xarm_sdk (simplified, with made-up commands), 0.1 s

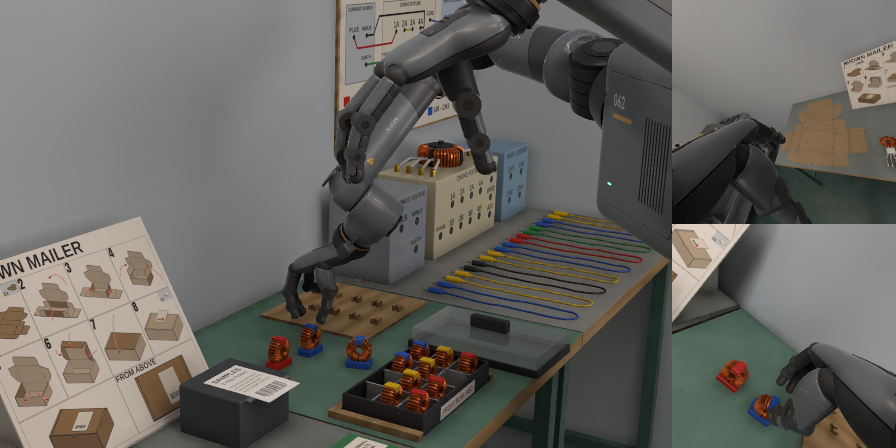R 488 -436 75, 5 -3 -100, 78 -63 6, 29, tips 17 24 124, 26 70 125, 6 69 125, -13 40 66. L 493 352 503, 0 0 -100, -100 0 0, 96, tips 17 13 122, 29 -106 123, 6 -107 125, -18 -107 121. Base. Camera 690 1203 687, -14 -95 -27, -99 14 1
right.set_servo_cartesian([488.2, -435.8, 75.5, 176.7, -0.1, 51.1])
right.set_gripper_position(253)
right.move_thumb(17.0, 24.4, 123.6)
right.move_index(25.6, 69.5, 125.1)
right.move_middle(5.6, 69.3, 124.8)
right.move_ring(-13.1, 39.8, 66.3)
left.set_servo_cartesian([492.9, 351.6, 503.5, 180.0, 0.0, -90.0])
left.set_gripper_position(850)
left.move_thumb(16.8, 12.7, 122.0)
left.move_index(29.1, -106.0, 123.5)
left.move_middle(5.6, -106.9, 124.6)
left.move_ring(-18.0, -107.0, 121.0)
base.move(0.0, 0.0, 0.0)

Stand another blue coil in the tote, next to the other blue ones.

right.set_servo_cartesian([488.0, -434.4, 62.4, 176.7, -0.1, 51.6])
right.set_gripper_position(166)
right.move_thumb(17.0, 29.4, 123.6)
right.move_index(24.6, 62.5, 125.1)
right.move_middle(5.6, 64.3, 124.8)
right.move_ring(-13.2, 40.0, 66.1)
left.set_servo_cartesian([493.4, 351.9, 503.1, 180.0, 0.0, -90.0])
base.move(-0.1, -0.1, 0.0)
